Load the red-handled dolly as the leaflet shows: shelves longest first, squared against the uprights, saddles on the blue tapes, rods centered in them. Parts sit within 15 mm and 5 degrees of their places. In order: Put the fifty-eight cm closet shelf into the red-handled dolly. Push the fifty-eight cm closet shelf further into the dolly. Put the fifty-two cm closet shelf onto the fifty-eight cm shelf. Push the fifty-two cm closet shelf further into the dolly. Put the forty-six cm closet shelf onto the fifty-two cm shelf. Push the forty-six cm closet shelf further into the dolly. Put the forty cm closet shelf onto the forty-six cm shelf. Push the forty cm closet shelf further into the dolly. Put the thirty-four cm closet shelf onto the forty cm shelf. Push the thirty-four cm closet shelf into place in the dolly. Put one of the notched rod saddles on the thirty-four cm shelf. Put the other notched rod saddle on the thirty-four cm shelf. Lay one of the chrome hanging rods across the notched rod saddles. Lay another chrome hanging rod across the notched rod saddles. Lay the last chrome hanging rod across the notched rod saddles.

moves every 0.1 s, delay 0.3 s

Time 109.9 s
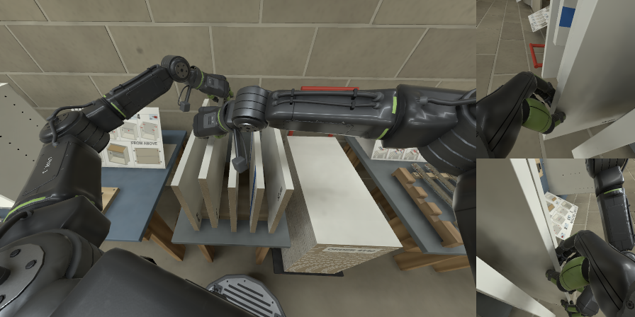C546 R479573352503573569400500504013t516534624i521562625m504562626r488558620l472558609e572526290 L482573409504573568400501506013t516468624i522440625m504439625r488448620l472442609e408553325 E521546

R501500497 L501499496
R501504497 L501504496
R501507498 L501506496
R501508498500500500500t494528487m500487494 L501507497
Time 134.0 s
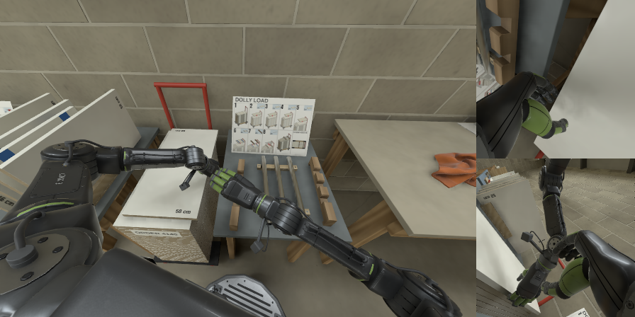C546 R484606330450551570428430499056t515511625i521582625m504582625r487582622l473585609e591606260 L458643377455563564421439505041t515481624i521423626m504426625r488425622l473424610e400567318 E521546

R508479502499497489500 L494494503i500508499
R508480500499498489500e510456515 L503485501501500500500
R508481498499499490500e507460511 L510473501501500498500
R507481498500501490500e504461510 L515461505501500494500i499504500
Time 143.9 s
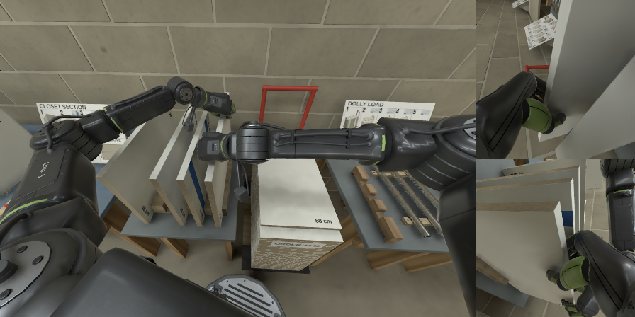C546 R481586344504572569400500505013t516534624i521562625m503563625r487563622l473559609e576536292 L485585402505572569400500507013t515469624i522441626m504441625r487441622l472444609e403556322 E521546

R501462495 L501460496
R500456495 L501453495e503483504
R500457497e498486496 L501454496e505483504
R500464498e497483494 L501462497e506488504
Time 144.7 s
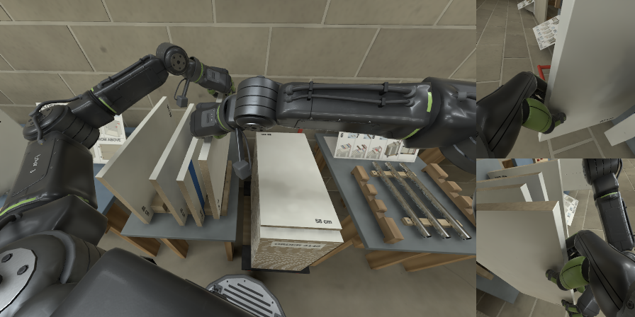C546 R481563344504572569400500505013t516534624i522562625m503563625r488563622l473559609e575520287 L485562401505572569400500508013t516469624i522441626m504441625r487441623l472444609e406547324 E521546

hold
hold
hold
Rt502532485 L500495496
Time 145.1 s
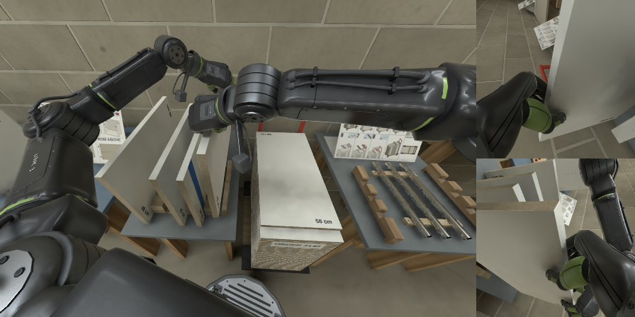C546 R481561344504572569400500505013t516534624i522562625m503563625r488563622l473559609e575520287 L485561401505572569400500508013t516469624i522441626m504441625r487441622l472444609e406547324 E521546

R501496497
L501494496
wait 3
B501496500
B503490500
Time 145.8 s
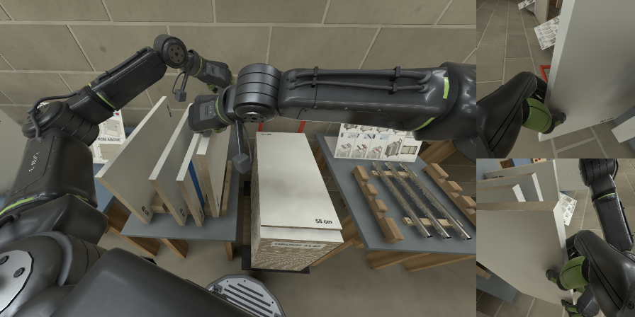C546 R481561344504572569400500505013t516534624i522562625m503563625r488563622l473559609e575520287 L485561401505572569400500507013t516469624i522441626m504441625r487441622l472444609e406547324 E521546

B506482500
Lt501466485i498518492m501507497 B508474499
B510467499
L503495496 B512461499
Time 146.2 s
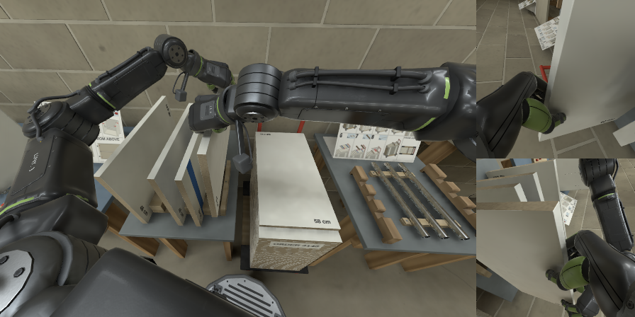C546 R482561344504572569400501505013t516534624i522562625m503562625r488562622l473559609e578520287 L485561401505573569400500507013t516469624i522441626m504441625r487441622l472445609e408547324 E521546

B514455500
B516450500
B517445500
B518441499
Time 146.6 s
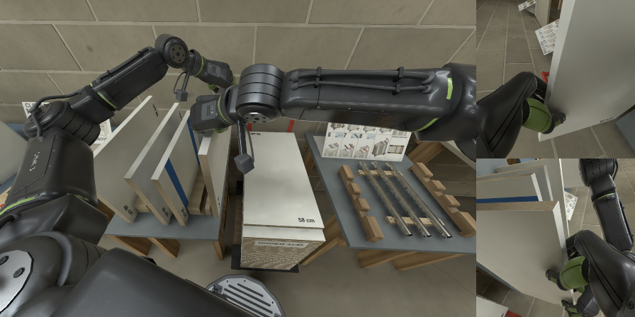C546 R482561343504572569400500506013t516534624i522562625m503563625r488562622l473559609e574520287 L485561401505572569400500507013t515469624i521441626m505441625r487441622l472445609e404547324 E521546

B519438499
Rt501531486 B520435499
B521433499
B521432499
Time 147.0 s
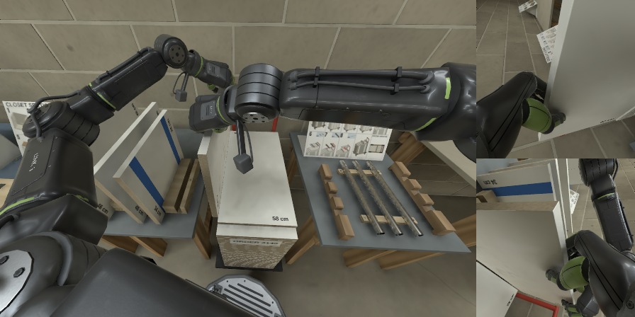C546 R481561344504572569400500506013t516534624i522562625m503563625r488562622l473559609e576520287 L485561401505573569400500507013t515469624i521441626m505441625r487441622l472445609e407547324 E521546

B521432499
B521433499
B520435499
R500497497 B519437499
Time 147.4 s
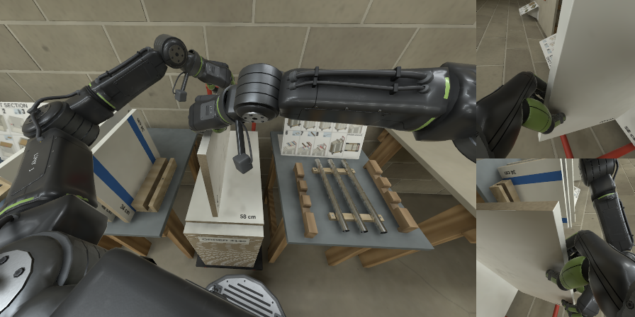C546 R481561344504572569400500506013t516534624i522562625m503563625r488562622l473559609e575520287 L485561401505573569400500507013t515469624i521441626m505441625r487441622l472445609e406547324 E521546

B519440500
B518444500
B516448499
B514453499
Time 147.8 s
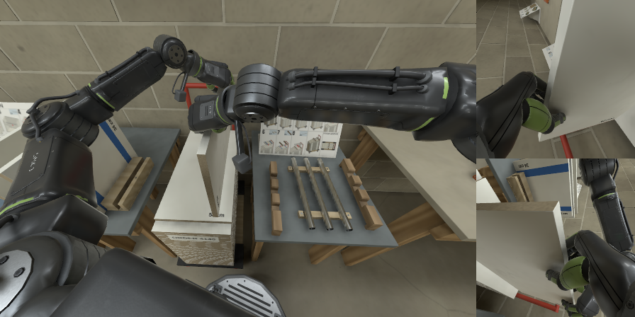C546 R481561343504572569400500506013t516534624i522562625m503563625r488562622l473559609e575520287 L484561401505572569400500507013t515469624i521441626m505441625r487441622l472445609e405547324 E521546

B512460500
Lm500506498 B511466500
B509473500
B506480500
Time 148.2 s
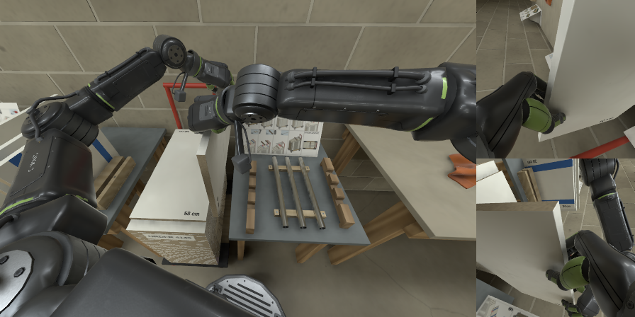C546 R480562343504572569400500505013t516534624i522562625m503563625r488563622l473559609e574520287 L484561401505573569400500507013t515469624i521441626m505441625r487441622l472445609e405547323 E521546

B504487499
hold
hold
hold
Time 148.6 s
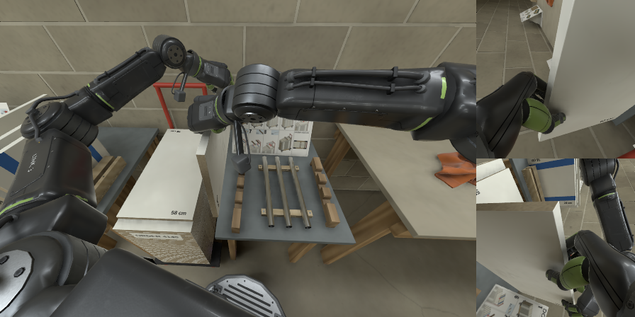C546 R480562344504572569400500505013t516534624i522562625m503563625r488563622l473559609e574520287 L484561401505573569400500507013t515469624i521441626m505440625r487441622l472445609e405547323 E521546

hold
L503495497501500500500
Rt501531486i498481493m501490497
hold
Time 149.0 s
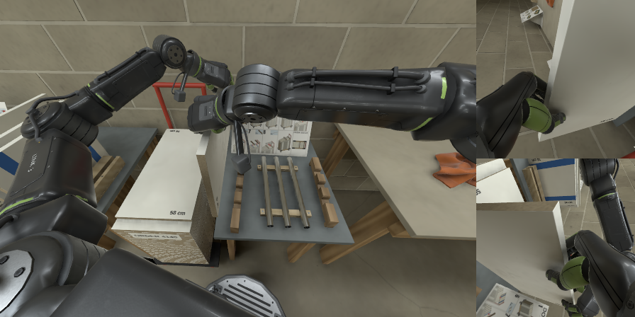C546 R481562343504572569400501505013t516534624i522562625m503562625r488562622l473559609e576520287 L484561401505573569400500507013t515469624i521441626m505440625r487441622l472445609e406547323 E521546

hold
hold
R497498498500500502500 L497497498501500502500
R494500500501500505500 L495498500501500504500t501467486r501509496
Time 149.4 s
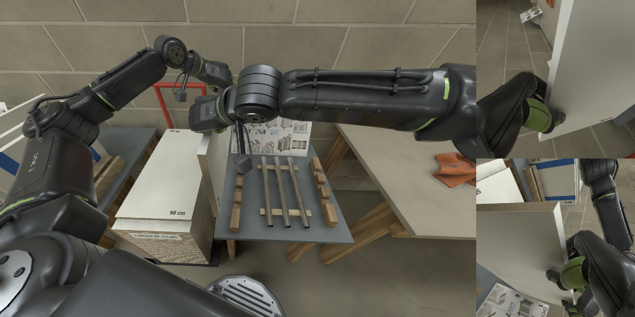C546 R481562343504572569400500505013t515534624i520562625m504562625r488562622l473559609e575520287 L485561401505572569400500508013t515469624i521441626m505440625r487441622l472445609e406547324 E521546

R489503504501501509500 L489501504501499508500
R484506507501501512500 L483504507501499512500
R478508510501500515500 L478506510501499515500
R475509512501500518500 L475507511501500517500
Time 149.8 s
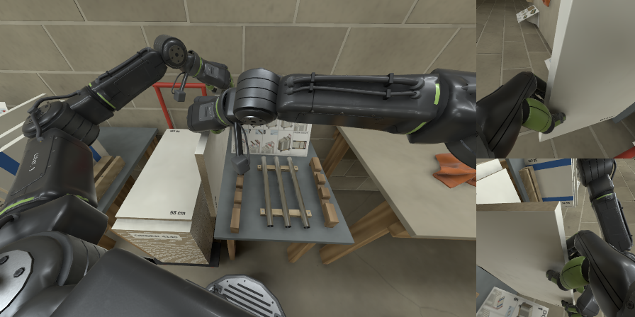C546 R478563345499572569400493506013t515534624i520561625m504562626r488563622l473559609e575523289 L482562403500572569401493508013t515469624i521441626m505440625r487441622l472445609e406547324 E521546

R475510512502500519500 L474508511501500518500
R475510512502500519500 L474509511501499518500
R475509512502500519500i501483493m501490495r500492497 L475508510502499518500
R475510512502500519500 L475508510502499519500
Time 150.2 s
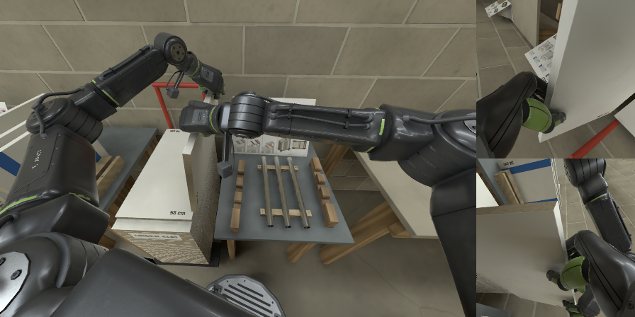C546 R467569351482569570405470505013t514533624i520561625m504563626r488564622l473559609e572540294 L470568409483570570405470507013t517468624i520440626m505441625r487443621l472445609e409545325 E521546

R476511512502500518500e476552499 L476510510501499518500e509496504
R478512510502500517500t505532486i498485494e475547496 L478511509501499517500t497468485i500522491r501505498e508497504
R483513508502500515500e477543493 L483513506501500515500e507501504
R490515505502500512500e482539491 L490515503501500512500e507504504
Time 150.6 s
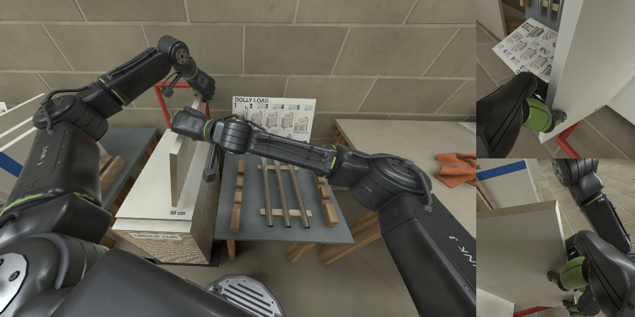C546 R454575357465562570416446504013t513533624i522560625m505563626r487567623l473559609e564562295 L458573415466562571416446506013t518468625i520439626m505441625r488445620l472445609e412544326 E521546

R501516502502501510500t507532486r501489496e491535489 L501516499501499509500t494468485i496521491r500503499e508505504
R511516499501501508500e499533487 L510515496501500508500e511505506
R517515498501501508500 L517514495501500508500e514504507
R518514498502500508500 L519514495500500509500t493468485i497523491
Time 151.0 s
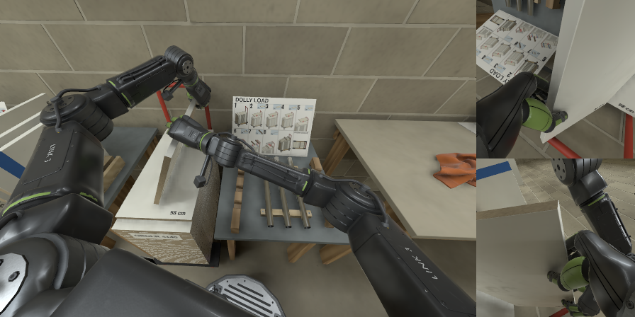C546 R449581360455555571425434503013t512533624i520560625m505563626r487567623l473559609e558575293 L452580419457555571425434505013t520468625i525439626m505441625r488445620l472445609e414544327 E521546

R515517497502500508500t510532486i500486494r500488495 L515517495500500509500
R509520498501501508500 L509520496500499508500
R503524499500500508500 L503524496500499508500
R499526499501500507500 L499525497500500507500
